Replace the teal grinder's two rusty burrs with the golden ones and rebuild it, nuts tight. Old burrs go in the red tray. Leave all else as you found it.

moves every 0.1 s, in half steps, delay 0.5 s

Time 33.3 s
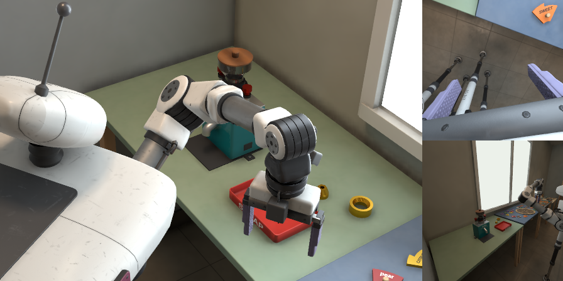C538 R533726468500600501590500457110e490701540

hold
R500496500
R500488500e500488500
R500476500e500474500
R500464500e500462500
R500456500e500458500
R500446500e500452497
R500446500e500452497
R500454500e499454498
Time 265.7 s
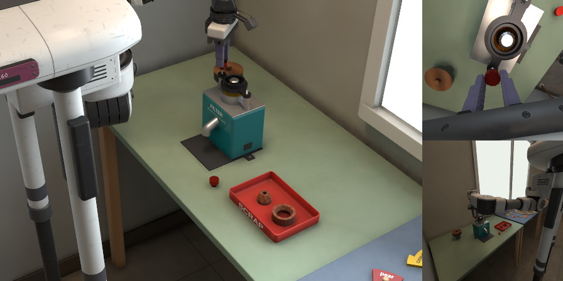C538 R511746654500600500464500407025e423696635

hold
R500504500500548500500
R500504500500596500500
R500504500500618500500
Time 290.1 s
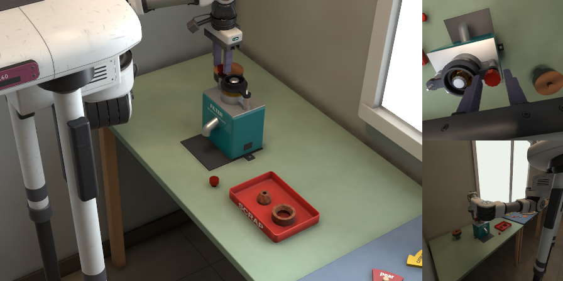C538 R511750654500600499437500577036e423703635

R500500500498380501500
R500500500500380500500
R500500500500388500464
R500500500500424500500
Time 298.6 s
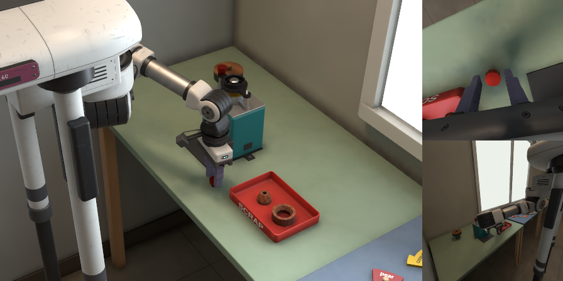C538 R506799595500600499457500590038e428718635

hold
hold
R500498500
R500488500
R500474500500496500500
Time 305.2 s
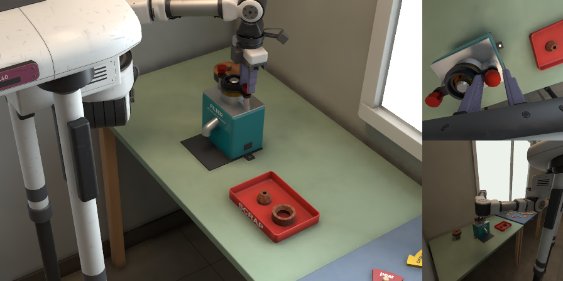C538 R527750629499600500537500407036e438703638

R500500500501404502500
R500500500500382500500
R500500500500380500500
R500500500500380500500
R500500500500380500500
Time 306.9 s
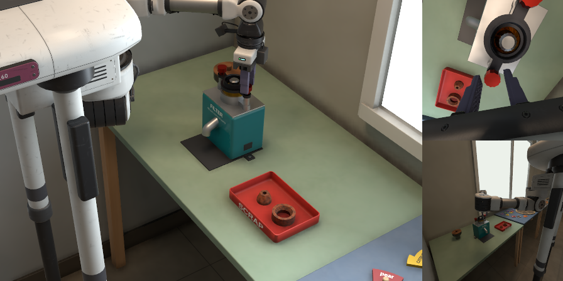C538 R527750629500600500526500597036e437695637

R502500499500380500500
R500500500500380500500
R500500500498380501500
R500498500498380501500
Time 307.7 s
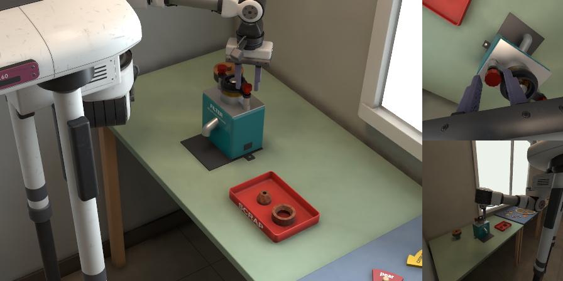C538 R527750629500600500402500520036e437687636

hold
hold
R500500500500500500500
hold
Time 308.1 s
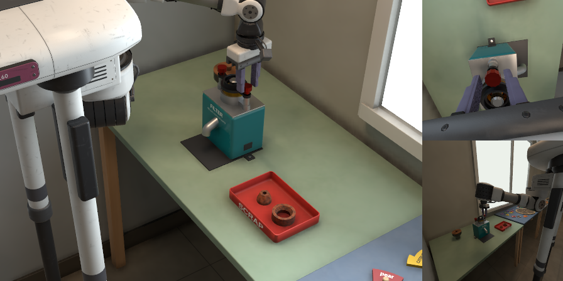C538 R527750629500600499427500432036e437681634

hold
R500500500500548500500e500520506
R500500500500596500500
R500500500500618500500
R500500500500620500500
R500500500500620500500
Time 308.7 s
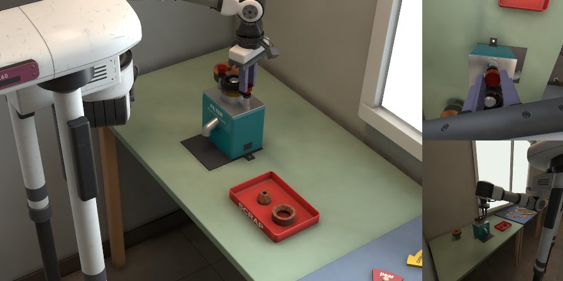C538 R527750629500600500438500421024e437680634

R500500500500620500500
R500500500500620500500e500530506
R500500500499620498500
R500500500499620498500
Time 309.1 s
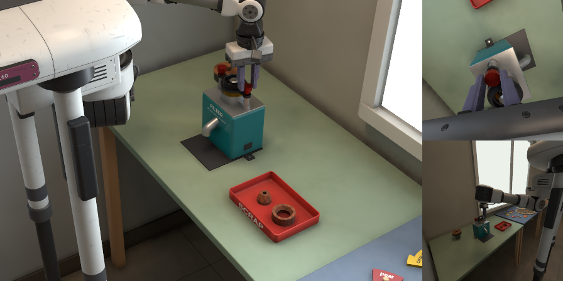C538 R527750629500600500403499475024e437684635

R500500500499620498500
R500500500499620498500
R500500500499620498500
R500500500499620498500
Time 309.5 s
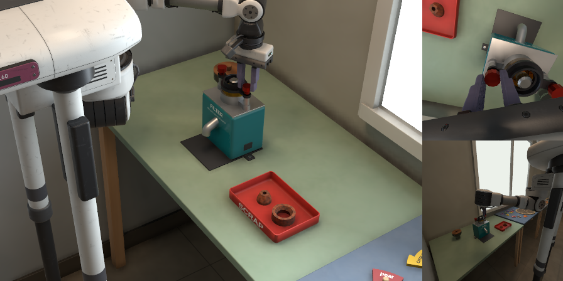C538 R527750629499600500418500558024e437689636

R500500500499620498500
R500500500499620498500
R500500500500620500500
R500500500500620500500e504520502
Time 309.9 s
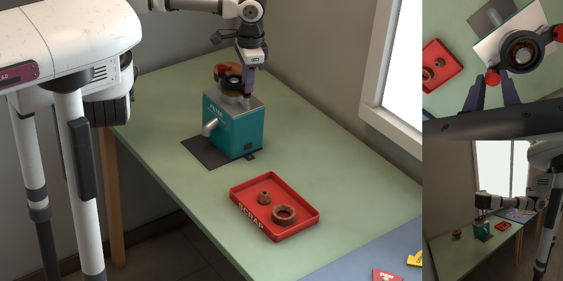C538 R527750629499600500491500600024e437693637

R500500500500622500500
R500500500500622500500
R500500500500620500500
R500500500499620498500
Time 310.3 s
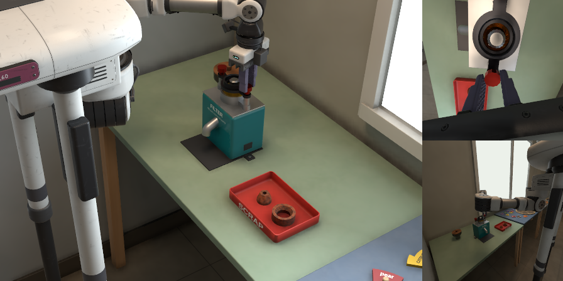C538 R527750629500600500570500571024e437696637

R500500500499620498500
R500500500500620500500
R500500500502612499511
R500500500499576498500
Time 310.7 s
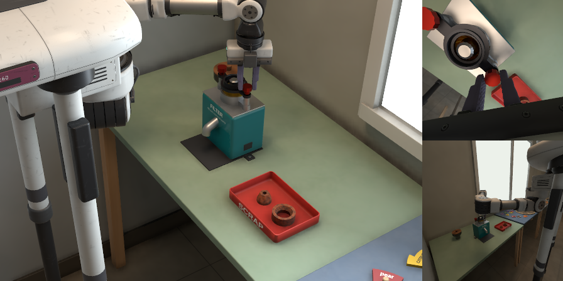C538 R527750629499600500600501492024e437700638

R500500500499534498500
hold
R500500500500502500500
hold
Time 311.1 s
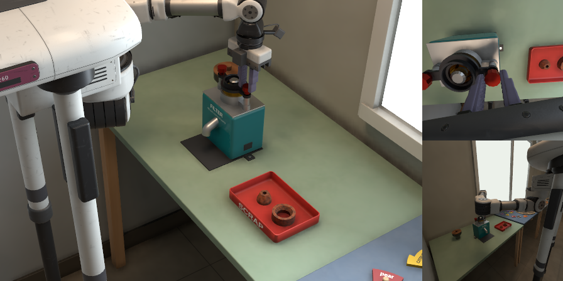C538 R527750629499600500558500419024e438701638

hold
hold
hold
R500500500500452500500
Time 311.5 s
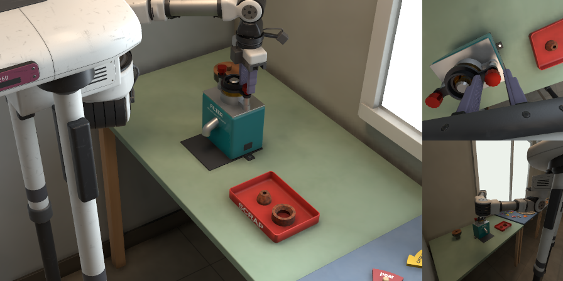C538 R527750629500600499537500407035e437702638

R500500500500402500500e500498500
R500500500500382500500
R500500500500380500500
R500500500500380500500
R500500500498380501500
R500500500498380501500
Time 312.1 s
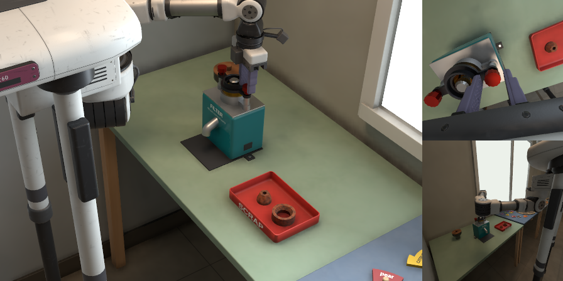C538 R527750629500600499548500412035e438702638

R500500500500380500500
R500500500500380500500
R500500500500380500500
R500500500500380500500
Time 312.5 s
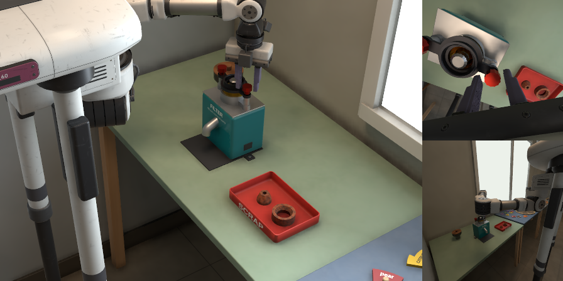C538 R527750629500600500598500479035e437700638

R500500500500380500500e502492499
R500500500500380500500
R500500500500380500500
R500498500498380501500
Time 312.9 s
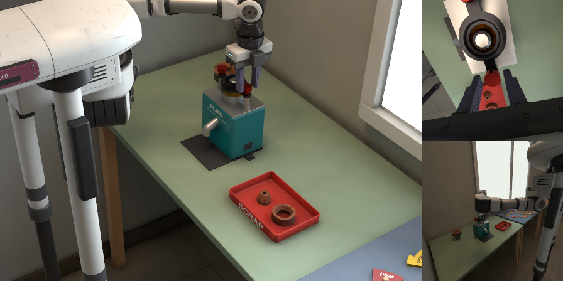C538 R527750629500600499579500561035e437697637

R500500500498380501500
R500500500500380500500
R500500500500380500500
R500500500500380500500
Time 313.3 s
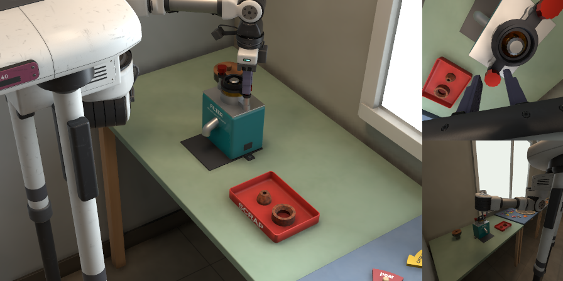C538 R527750629500600500505500600035e437695637

R500500500500380500500
R500500500500380500500
R500498500498380501500e502480496
R500500500498380501500
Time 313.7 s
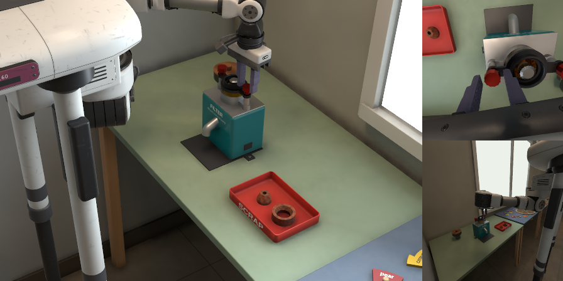C538 R527750629500600500427500568035e437691636

R500500500500388500465
R500500500500426500500
R500500500500466500500
hold
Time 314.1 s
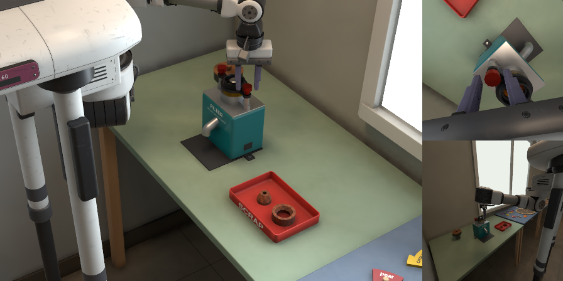C538 R527750629500600500401500488035e437685635

hold
hold
hold
hold
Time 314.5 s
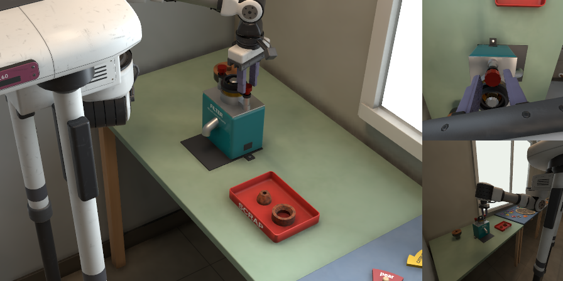C538 R527750629500600500435500424035e437681634

R500500500500548500500
R500500500500596500500
R500500500500618500500e501530507
R500500500500620500500
R500500500500620500500
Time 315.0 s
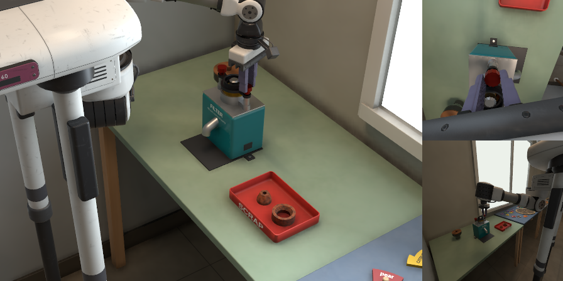C538 R527750629500600500438500421025e437681634

R500500500500620500500
R500500500500620500500
R500500500500620500500
R500500500500620500500e498524504
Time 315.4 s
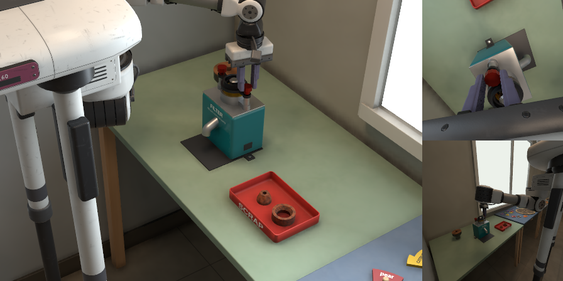C538 R527750629500600499403500475025e437685635

R500500500499620498500
R500500500499620498500
R500500500499620498500
R500500500499620498500
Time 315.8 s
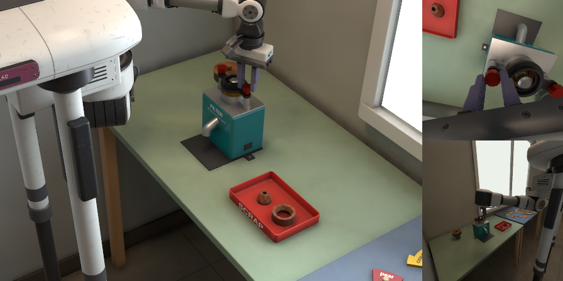C538 R527750629499600499413500549025e437689636

R500500500499620498500
R500500500499620498500
R500500500500620500500
R500500500500620500500e500522503
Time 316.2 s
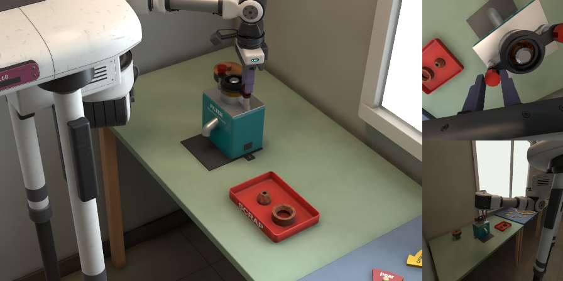C538 R527750629499600500481500598025e437693637

R500500500500620500500
R500500500499620498500
R500500500499620498500
R500500500500620500500
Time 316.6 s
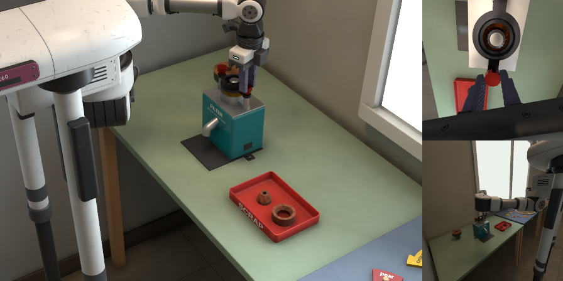C538 R527750629500600500571501571025e437697637

R500500500502620499500
R500500500500620497500e500514500
R500500500499614498511
R500500500499576498500
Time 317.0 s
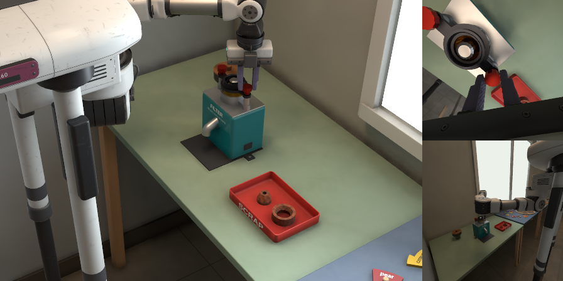C538 R527750629499600499600501503025e437700638

R500500500500534500500
hold
hold
R500500500499500498500
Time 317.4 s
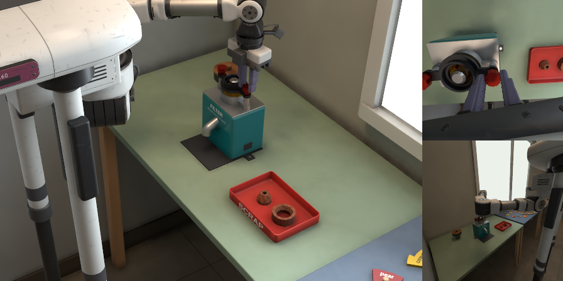C538 R527750629499600500559500419025e438702638

hold
hold
hold
R500500500500452500500
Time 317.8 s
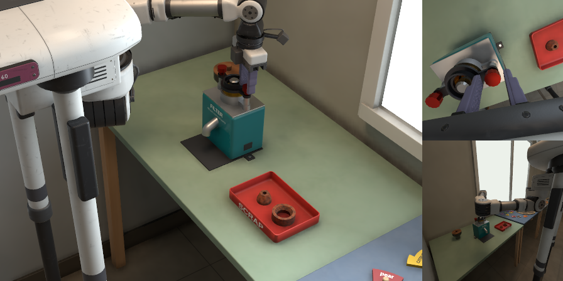C538 R527750629499600500537500407036e438703638

R500500500500404500500
R500500500500382500500
R502500499498380501500
R500500500498380501500e500494500
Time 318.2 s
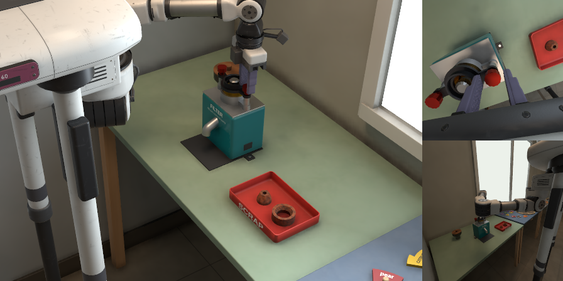C538 R527750629500600499537499407036e437703638

R500500500501380502500
R500500500501380502500
R500500500500380500500
R500500500500380500500
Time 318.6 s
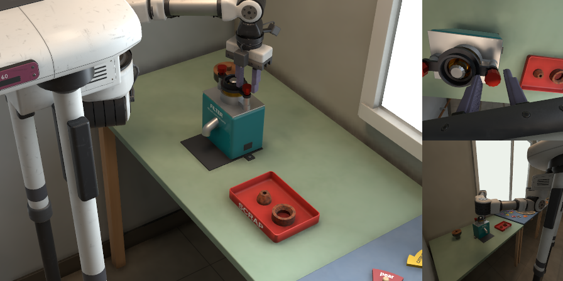C538 R527750629500600500586500449036e437701638

R500500500500380500500
R500500500500380500500
R500500500500380500500
R500500500500380500500
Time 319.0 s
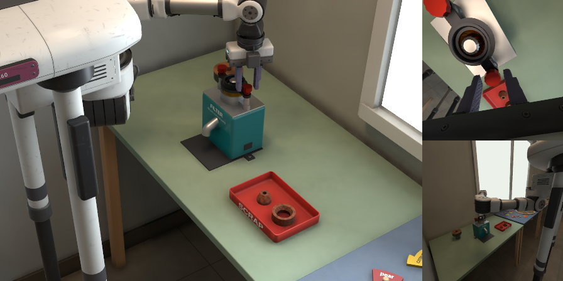C538 R527750629499600500595501532036e438699638

R500500500500380500500
R500500500500380500500e499492498
R500500500500380500500
R500500500500380500500
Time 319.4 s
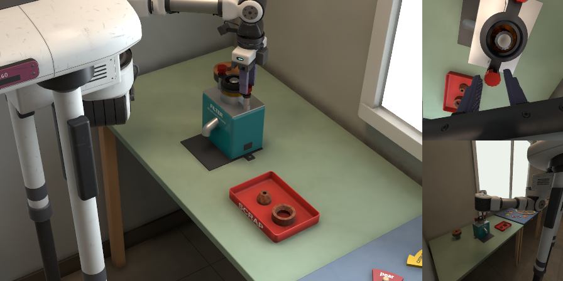C538 R527750629499600500536500593036e437696637

R500500500500380500500
R500500500500380500500
R500500500500380500500
R500500500500380500500
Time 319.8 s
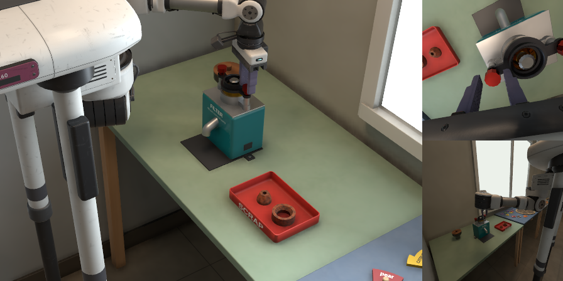C538 R527750629500600500452500588036e437693637

R500500500500380500500
R500498500498380501500
R500500500498388501464
R500500500500424500500
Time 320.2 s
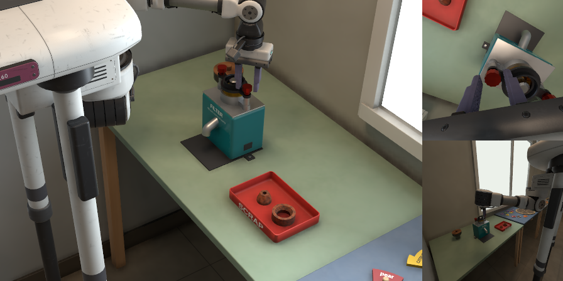C538 R527750629500600500402500520036e437689636

R500500500500466500500
hold
hold
R500500500500500500500
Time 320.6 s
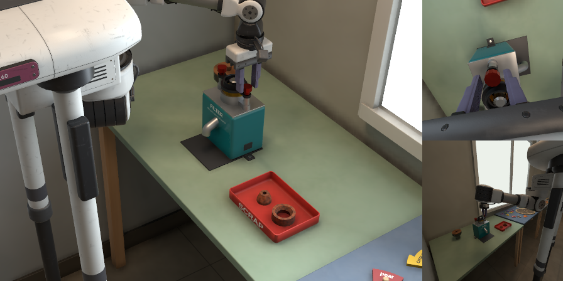C538 R527750629500600499421499439036e437684635

hold
hold
hold
R500500500500548500500
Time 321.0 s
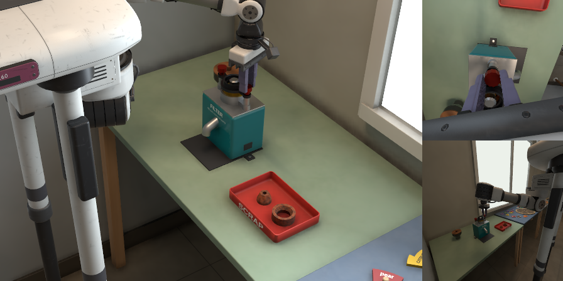C538 R527750629500600499438499421024e437681634

R500500500500596500500e498528507
R500500500500618500500
R500500500500620500500
R500500500500620500500
R500500500500620500500
R500500500499620498500
R500500500499620498500
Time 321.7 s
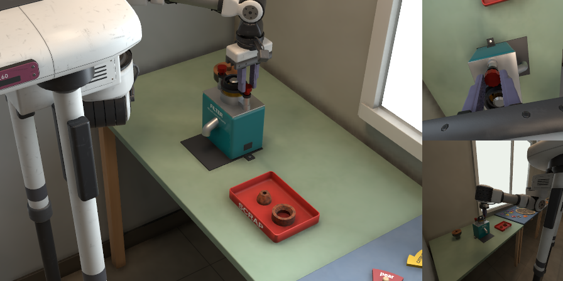C538 R527750629500600499411499455024e437684635

R500500500499620498500e498528504
R500500500499620498500
R500500500499620498500
R500500500499620498500
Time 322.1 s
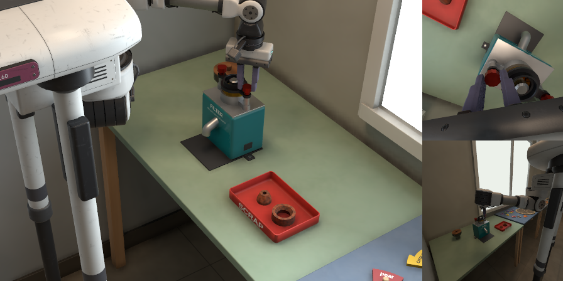C538 R527750629499600500404499529024e437689636

R500500500499620498500
R500500500499620498500
R500500500499620498500
R500500500500620500500
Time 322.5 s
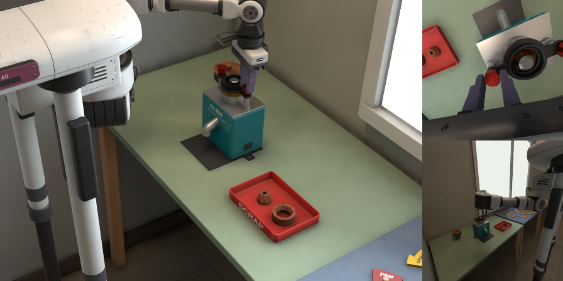C538 R527750629499600500470500595024e437693637

R500500500500620500500e504520502
R500500500500620500500
R500500500500620500500
R500500500500620500500
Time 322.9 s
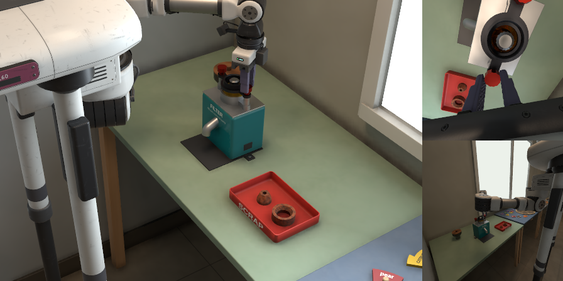C538 R527750629500600500554500584024e437696637

R500500500500620500500
R500500500500622500500
R500500500500622500500
R500500500500612500511
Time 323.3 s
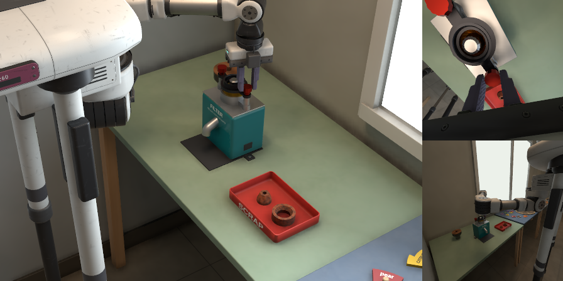C538 R527750629500600500599500514024e437700638

R500500500500574500500
R500500500500534500500
hold
hold
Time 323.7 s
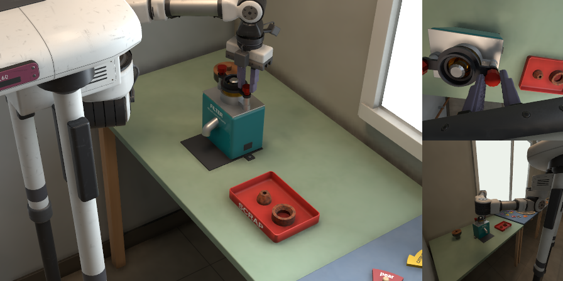C538 R527750629500600500574500433024e438701638

hold
hold
hold
R500500500500452500500e503506500
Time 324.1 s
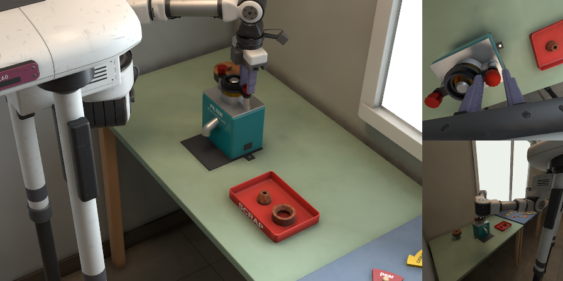C538 R527750629499600500537500407035e438702638

R500500500500404500500
R500500500500382500500
R500500500500382500500
R500500500500380500500
R500500500500380500500
R500500500500380500500
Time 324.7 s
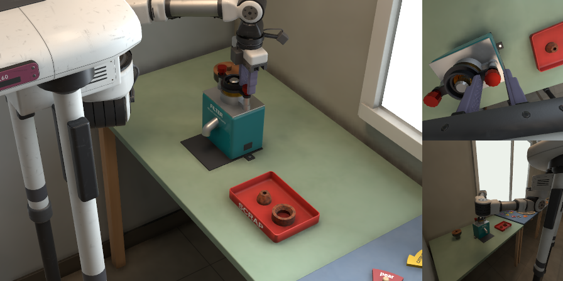C538 R527750629499600500540500408035e438703638

R500500500500380500500
R500500500500380500500
R500500500500380500500
R500500500500380500500
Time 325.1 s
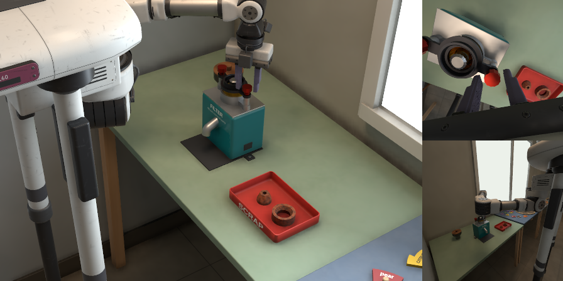C538 R527750629500600500598500479035e438701638

R500500500500380500500e497494500
R500500500500380500500
R500500500500380500500
R500500500500380500500
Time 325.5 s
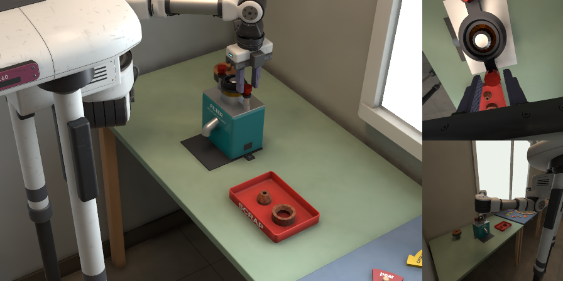C538 R527750629500600500579500561035e437698637

R500498500500380500500
R500500500500380500500
R500500500500380500500
R500500500500380500500
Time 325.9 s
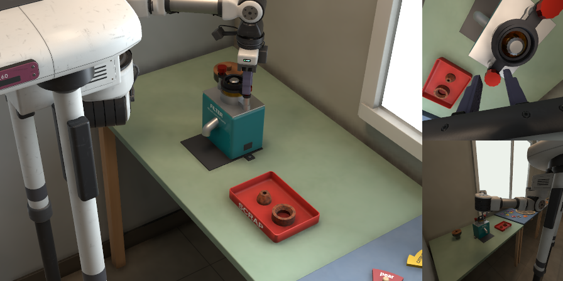C538 R527750629500600500505500600035e437696637

R500500500500380500500
R500500500500380500500
R500500500500380500500
R500500500498380501500
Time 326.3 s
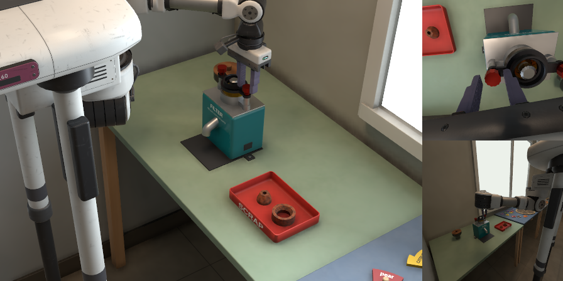C538 R527750629500600500427500568035e437692637

R500500500498388501465
R500498500500426500500
R500500500500466500500
R500500500500490500500
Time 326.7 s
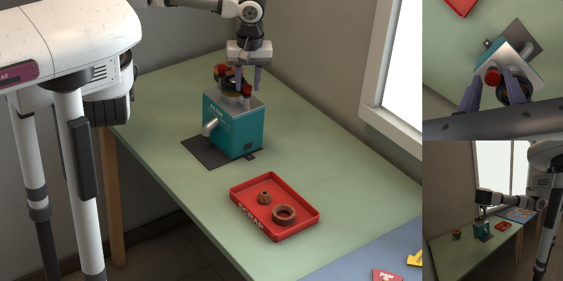C538 R527750629500600500401500488035e437687636

hold
hold
hold
hold
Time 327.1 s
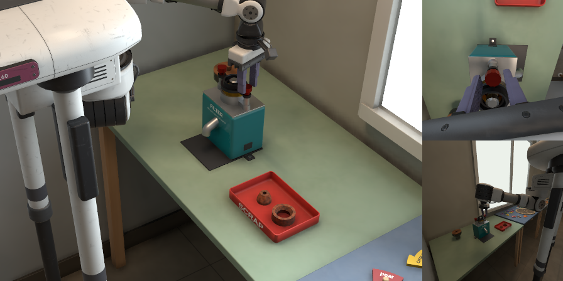C538 R527750629500600499435499424035e437682635

R500500500500548500500e498518504
R500500500500596500500
R500500500500618500500
R500500500500618500500
R500500500499618498500
R500500500499618498500
